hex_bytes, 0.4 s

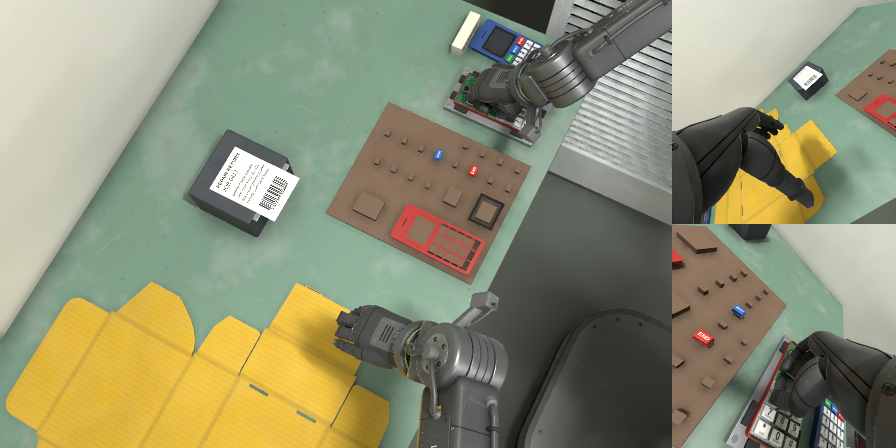R 137 1188 549, 9 100 -3, -86 9 51, 5, tips 14 26 91, 15 52 92, 5 37 59, -9 34 53, -18 33 48. L -30 999 168, 0 100 0, 88 0 -48, 81, tips 13 10 103, 18 -89 104, 3 -90 105, -11 -90 102, -24 -88 86. Camera 2010, -9 95 30, 100 9 0

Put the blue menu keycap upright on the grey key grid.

8208057757DD808800F017FF81A7FC8008008008017FF81D8017FE80E7F67FF810800800800800800800000800800800800800800800800800800800800800800800
